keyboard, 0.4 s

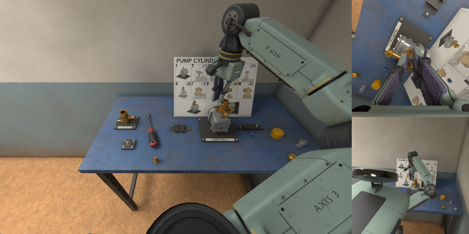R 169 295 425, 1 100 0, -50 0 86, 9. Base. Camera 492, 0 69 73, 100 0 0

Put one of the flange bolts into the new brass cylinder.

> f17 x3
